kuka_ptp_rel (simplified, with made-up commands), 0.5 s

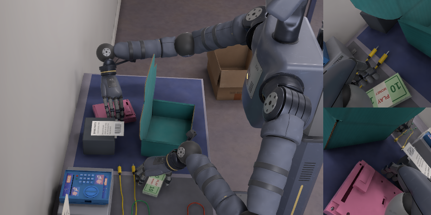R joints 50 27 -41 55 85 -91 -98, 572 -209 23, 4 5 -100, -33 94 3, 96, tips 15 -27 115, 21 120 115, 4 121 116, -12 121 113, -28 114 95. L joints 22 52 -57 128 19 -63 53, 411 146 26, 0 -7 -100, -96 30 -2, 66, tips 15 -6 124, 21 -87 125, 4 -88 125, -12 -88 122, -27 -88 110. Torso joints 658. Base. Camera 448 1244 1249, -3 -77 -64, -100 -1 5

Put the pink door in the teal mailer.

R: PTP_REL {A1 -0.08, A2 -1.00, A3 -0.25, A4 -2.32, A5 -0.49, A6 0.81, A7 -1.60}
R: SET_thumb({thumb_x -0.1, thumb_y 4.2, thumb_z 2.3})
R: SET_index({index_x -0.1, index_y -6.1, index_z 4.3})
R: SET_middle({middle_x 0.0, middle_y -7.3, middle_z 4.6})
R: SET_ring({ring_x 0.1, ring_y -8.0, ring_z 4.6})
R: SET_little({little_x -0.3, little_y -10.3, little_z 7.9})
L: PTP_REL {A1 -0.96, A2 -0.70, A3 -0.45, A4 -1.76, A5 -1.35, A6 1.54, A7 -0.04}
L: GRIP(39.0)
L: SET_thumb({thumb_x 0.4, thumb_y -5.0, thumb_z -0.1})
L: SET_index({index_x -0.1, index_y 6.6, index_z 0.0})
L: SET_middle({middle_x 0.0, middle_y 7.0, middle_z 0.1})
L: SET_ring({ring_x 0.0, ring_y 7.1, ring_z 0.0})
